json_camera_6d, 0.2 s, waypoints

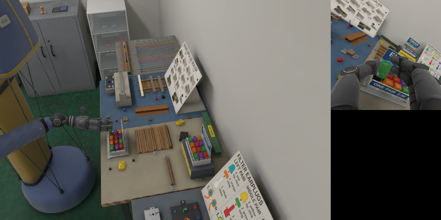R -314 78 1546, 97 8 21, 19 20 -96, 22, tips 0 -24 176, 15 19 177, -15 23 178. Base. Camera 1188, -3 -74 -67
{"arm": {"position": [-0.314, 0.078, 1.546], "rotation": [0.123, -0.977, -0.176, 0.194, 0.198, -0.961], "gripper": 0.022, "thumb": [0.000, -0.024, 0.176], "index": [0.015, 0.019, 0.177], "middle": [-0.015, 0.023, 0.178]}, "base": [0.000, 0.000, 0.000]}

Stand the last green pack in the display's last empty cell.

{"arm": {"position": [-0.314, 0.080, 1.548], "rotation": [0.123, -0.977, -0.175, 0.193, 0.197, -0.961], "gripper": 0.007, "thumb": [0.000, -0.019, 0.176], "index": [0.015, 0.019, 0.176], "middle": [-0.015, 0.017, 0.176]}, "base": [0.000, 0.000, 0.000]}
